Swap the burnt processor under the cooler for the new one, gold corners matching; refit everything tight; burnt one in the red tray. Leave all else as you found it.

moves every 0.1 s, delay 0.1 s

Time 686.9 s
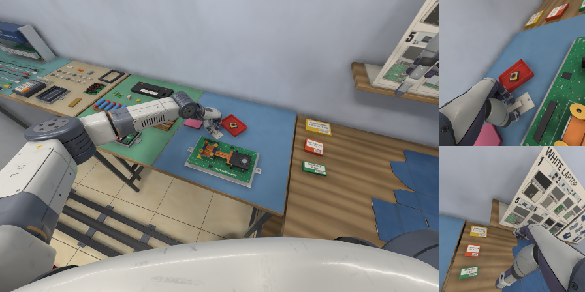C554 R606549333500600500572500569096t515488623i521606624m504606625r487607622l472604602e639538263 L496636374503600503424504435010t515471625i515436627m506457574r490459566l479461560e412573308 E495554

Lt501491498i501509498l501500497
L500498500m500500497r500500497l500500497
L500494500i501507498m500500497r500500497
L500488500t501492498i502509497m500500497r500500497l500499498
L500485500t501490497i502510496m500500497r500500497l501499498
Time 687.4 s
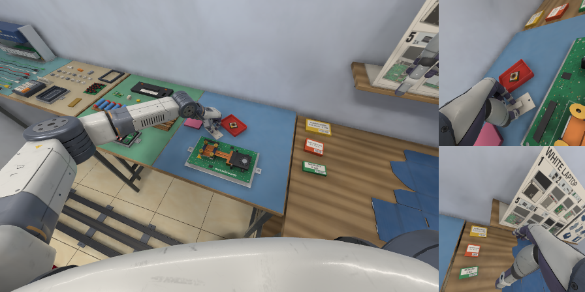C554 R606549333500600500572500569096t515488623i521606624m504606625r487607622l472604602e640538263 L496635374503600502424504435002t515466624i516441625m506457570r490460562l479461556e412573308 E495554

L500486500t501488496i502511496m500500497l501499498
L500490500t501487496i501511496m500500497r500499498l500499498
hold
Lm500499497r500499498l500499498
hold
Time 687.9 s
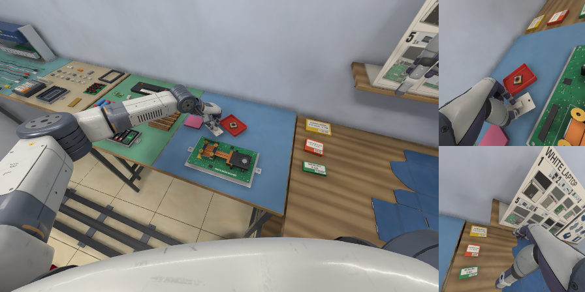C554 R606549333500600500572500569096t515488623i521606624m504606625r487607622l472604602e640538263 L496629374503600502424504435001t515466624i516442625m507456566r490459559l479459553e411570308 E495554

hold
L502496495500503500500r499499499l500500499
L505490489500507500500
L511481478499515501500
L516476469498522501500e498487502
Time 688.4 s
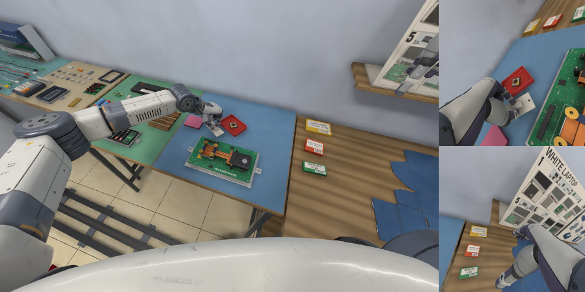C554 R606549333500600500572500569096t515488623i521606624m504606625r487607622l472604602e640538263 L497627371503600502420504440002t515466624i516442625m507455563r490458557l478458551e410570308 E495554

L521476460498529501500
L523482455498532501500
L526491450498535501500
L527499449498536501500
L526505451498535502500e520507506
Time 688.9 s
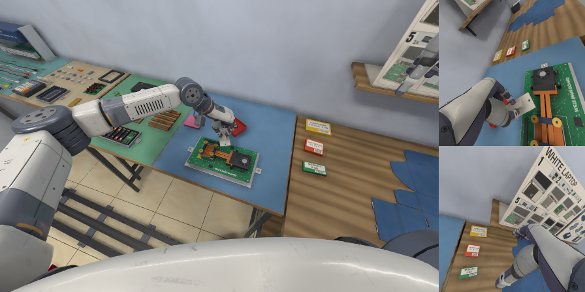C554 R606549333500600500572500569096t515488623i521606624m504606625r487607622l472604602e640538263 L508618350501600499401501487002t515466624i516442625m507455563r490458557l478458551e411567309 E495554

L523507455499532502500e522505507
L517506466499524501500
L511506478499515501500
L505503490499507500500
hold
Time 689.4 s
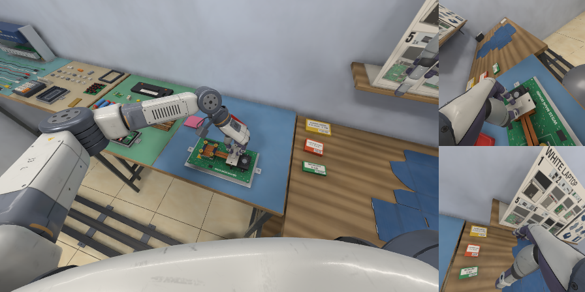C554 R606549333500600500573500569096t515488623i521606624m504606625r487607622l472604602e639538263 L516621333498600498404498529002t515466624i516442625m507455563r490458557l478458551e420570312 E495554

hold
hold
hold
L500501501499500501500
L500502501498501501500
L500503501
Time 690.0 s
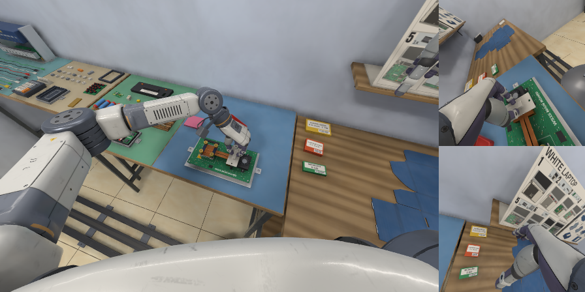C554 R606549333500600500572500569096t515488623i521606624m504606625r487607622l472604602e640538263 L516622333497600496405499530002t515466624i516442625m507455563r490458557l478458551e421571312 E495554

L500505500
L500506500499500501500
L500507500
hold
hold
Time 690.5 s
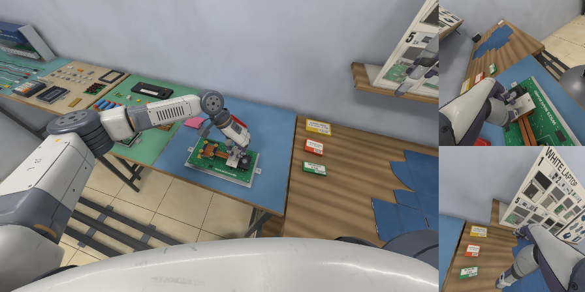C554 R606549333500600500572500569096t515488623i521606624m504606625r487607622l472604602e640538263 L516624333496600494405498531002t515466624i516442625m507455563r490458557l478458551e422572312 E495554

L500500500
hold
hold
L500504500
L500508500
L500513500
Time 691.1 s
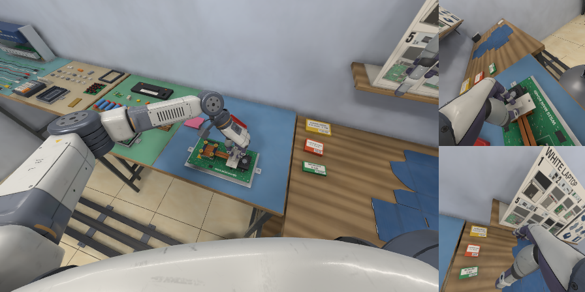C554 R606549333500600500572500569096t515488623i521606624m504606625r487607622l472604602e640538263 L517625333497600495405498531002t515466624i516442625m507455563r490458557l478458551e422572312 E495554

L499519500
L499524500
L499526501500500501500
L498527501
L498526501
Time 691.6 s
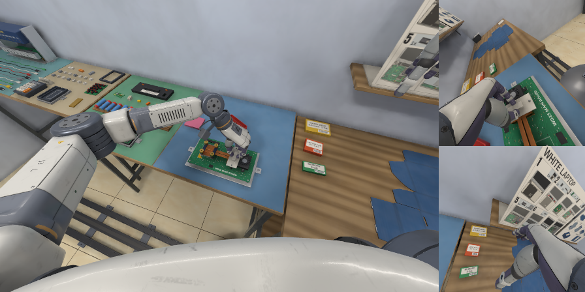C554 R606549334500600501573500569096t515488623i521606624m504606625r487607622l472604602e640539265 L517626334498600496405499531003t515467624i516443624m507455563r490458557l478458551e423574313 E495554

L501502504499500500500
hold
R501501504
hold
hold
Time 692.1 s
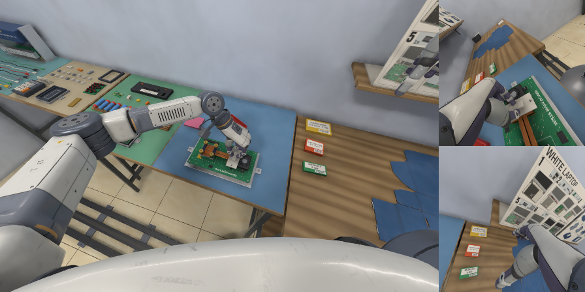C554 R606549333500600500572500569096t515488623i521606624m504606625r487607622l472604602e640538263 L517625333497600495405499531002t517467624i516443624m507455563r490458557l478458551e423573312 E495554

L500502501
L499502500
hold
hold
hold
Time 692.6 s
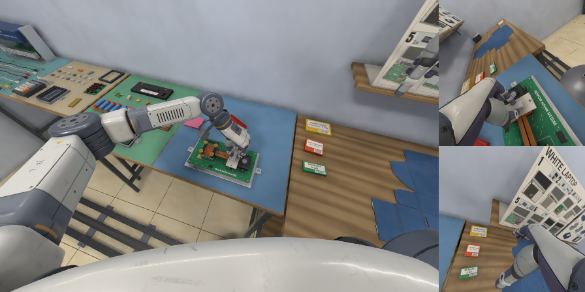C554 R606549333500600500572500569096t515488623i521606624m504606625r487607622l472604602e640538263 L517625333498600495405499531002t516467624i516443625m507455563r490458557l478458551e422573311 E495554

L500500501
L500499501t500488496i502511496r500499499
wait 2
L500501500
L500503500t499491497i501509497
Lt500497499i501503499
Lt500501500i500499500
Lt500503500i499496500
Lt500505500i499495500
Lt500506500i499492500m500500502r500502504l500501504
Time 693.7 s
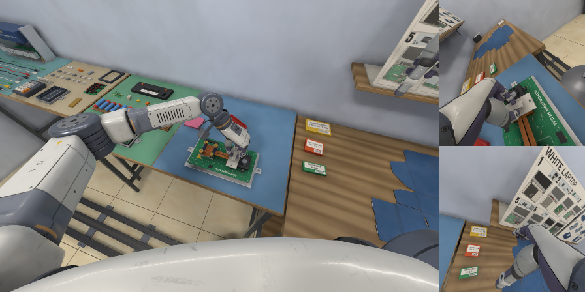C554 R606549333500600500572500569096t515488623i521606624m504606625r487607622l472604602e640538263 L517625333498600495405499531005t516468624i516441625m507455563r490457556l478458551e422574311 E495554

Lt499506500i499491501m500501507r500501503l500501503
Lt499506501i499491502m500501505r500502506l501502506
L500501500t499502501i499492502r500500504l500501503
L500498500t500499500i499492501m500500502r500500504l500500503
L501494500i499493501r500500502l500500502
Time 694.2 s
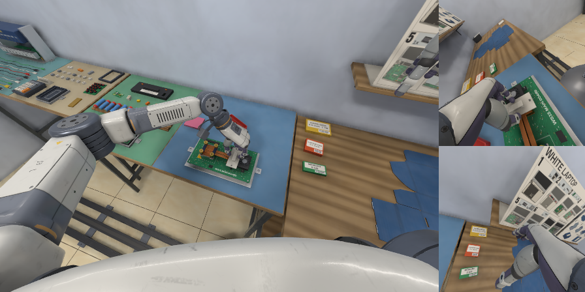C554 R606549333500600500572500569096t515488623i521606624m504606625r487607622l472604602e640538263 L517625333498600495405499531015t515476625i516435625m507457569r490459562l478460556e422574311 E495554

L501486500i500501500m500500502r500500502
L500481499t500499500i500504500m500500502l501500501
L500482499m500500502r500501501l501500501e499487503
L500487500m499500502r500501501e499490502
Lm499500502r500501501
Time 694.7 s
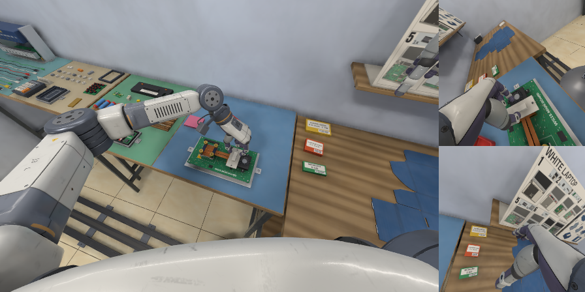C554 R606549333500600500572500569096t515488623i521606624m504606625r487607622l472604602e640538263 L517619333498600495405499531014t515473624i515432626m507457572r490459565l479460559e422570312 E495554

L500498500i500501500m500500502
hold
hold
L495497501500498500500t500512500i500489500
L489494502500495500500t500517500i500483500
L478488504501491500500t500515500
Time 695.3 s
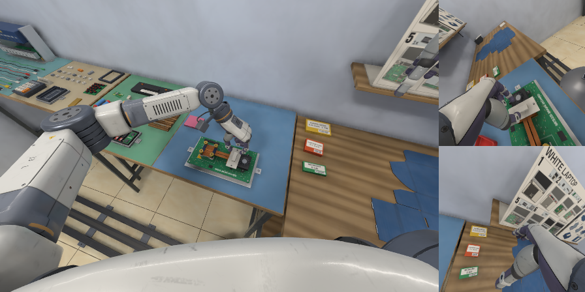C554 R606549333500600500572500569096t515488623i521606624m504606625r487607622l472604602e640538263 L516617333497600495405499530017t515476624i515430626m507457574r490460566l479461559e421569312 E495554

L468484506501487500500
L462480507501484500500
L460479508501483500500e460486483
L460478508501483499500e461484481
L460478508501483499500e462483479
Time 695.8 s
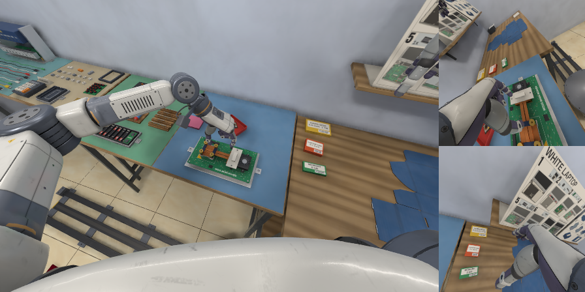C554 R606549333500600500572500569096t515488623i521606624m504606625r487607622l472604602e640539263 L501609336498600496400499508039t515491624i515416626m507457574r490460566l479461559e405564306 E495554

L459478507501483500500
L459478507501483500500
L459478507501483501500
L460479508501483501500
L462479507501484501500
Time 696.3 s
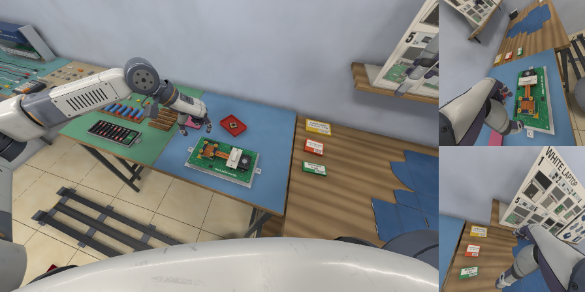C554 R606549333500600500572500569096t515488623i521606624m504606625r487607622l472604602e640538263 L481598339500600498402500479039t515491624i515416626m507457574r490460566l479461559e388557295 E495554

L464481507501485500500
L473485505501489500500
L482490504501492500500
L492495502
hold
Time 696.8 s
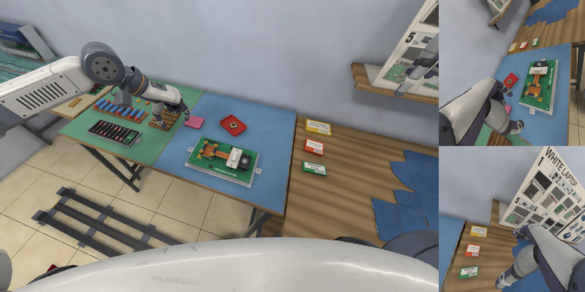C554 R606549333500600500572500569096t515488623i521606624m504606625r487607622l472604602e640538263 L466590342500600500409500458039t515491624i515416626m507457574r490460566l479461559e379553285 E495554

L500500500
hold
hold
hold
hold
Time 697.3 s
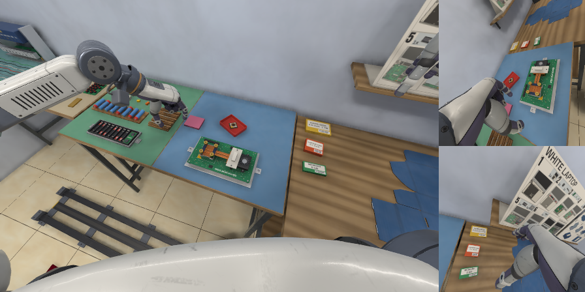C554 R606549333500600500572500569096t515488623i521606624m504606625r487607622l472604602e640538263 L465589342500600500410500457039t515491624i515416626m507457574r490460566l479461559e378553285 E495554

hold
hold
hold
hold
hold
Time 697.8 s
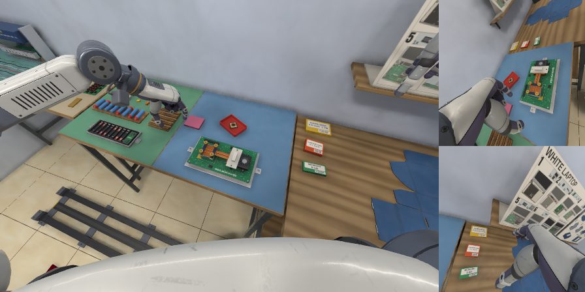C554 R606549333500600500572500569096t515488623i521606624m504606625r487607622l472604602e640538263 L465589342500600500410500457039t515491624i515416626m507457574r490460566l479461559e378553285 E495554

done
